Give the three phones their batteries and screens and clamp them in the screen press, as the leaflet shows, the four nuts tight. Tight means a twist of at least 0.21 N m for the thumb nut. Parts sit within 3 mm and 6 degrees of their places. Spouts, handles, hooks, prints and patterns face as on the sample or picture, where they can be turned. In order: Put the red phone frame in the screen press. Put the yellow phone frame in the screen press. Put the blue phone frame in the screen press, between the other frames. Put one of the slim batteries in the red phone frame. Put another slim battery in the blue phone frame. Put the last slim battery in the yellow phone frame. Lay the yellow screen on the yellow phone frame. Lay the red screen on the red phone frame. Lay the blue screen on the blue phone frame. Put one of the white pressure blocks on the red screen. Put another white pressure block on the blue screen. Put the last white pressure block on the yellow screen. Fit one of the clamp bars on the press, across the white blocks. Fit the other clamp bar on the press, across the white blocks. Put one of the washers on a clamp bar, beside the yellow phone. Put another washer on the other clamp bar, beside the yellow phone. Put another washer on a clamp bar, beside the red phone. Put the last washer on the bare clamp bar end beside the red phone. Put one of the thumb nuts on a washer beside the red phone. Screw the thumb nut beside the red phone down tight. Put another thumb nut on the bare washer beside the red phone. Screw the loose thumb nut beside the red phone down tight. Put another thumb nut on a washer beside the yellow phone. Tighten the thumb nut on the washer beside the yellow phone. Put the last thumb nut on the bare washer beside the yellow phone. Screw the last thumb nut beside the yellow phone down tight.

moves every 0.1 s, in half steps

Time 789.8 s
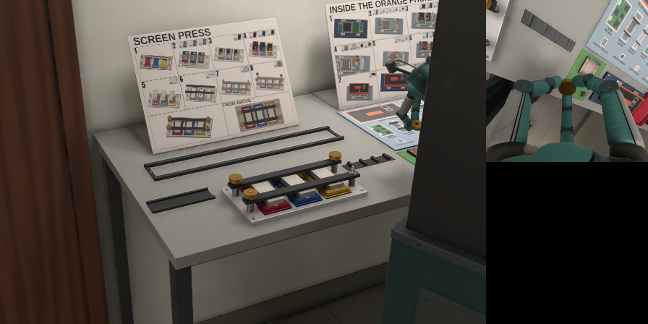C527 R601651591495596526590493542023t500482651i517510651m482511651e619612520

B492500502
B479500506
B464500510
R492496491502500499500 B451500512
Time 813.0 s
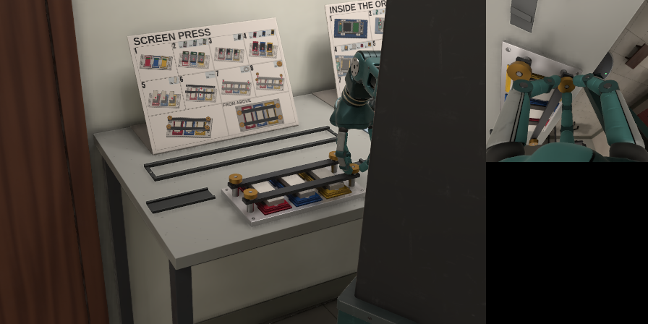C527 R562667569506598483534482408023t500480652i517510652m483510652e579604498

Ri483489490m516488490
Rt500511495i487491493m513491493
Rt500504499i495497498m504497498
R498498501500492500500t500499500i501500500m499500500
R498498501499476498500t500499500m499501500
R498498501499458498500t500498500i501501500m499501500
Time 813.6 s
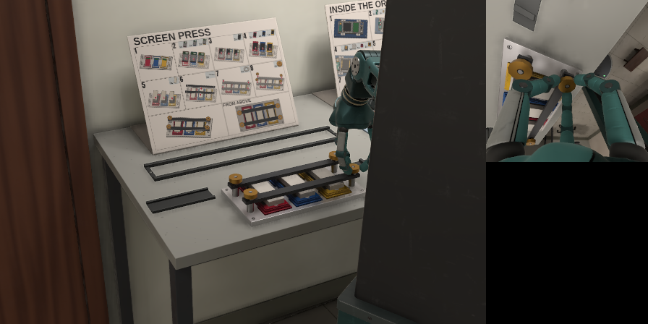C527 R562666569507598484541482410027t500478652i520511653m482511652e579603498

R500500500499434498500t500498500i501500499m498501500
R499500498500416500500t500494500i504502499m495503500
R501500497500406500500i505503499m495503500
R501500497500400500500i504502500m495503500
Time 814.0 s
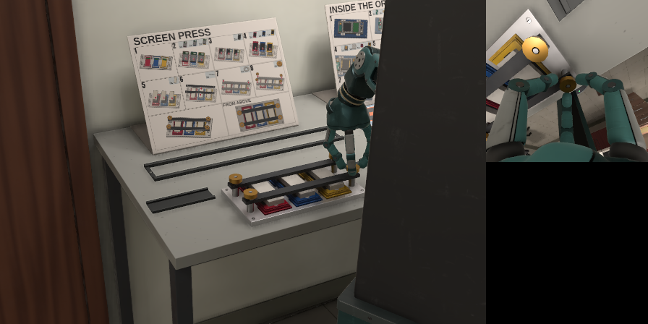C527 R562666569515598490582482446036t500473652i523513652m478513652e580602500

R501500497500396500500t500498500
R501500497500394500500
R500500500500392500500
R500500500499390498500
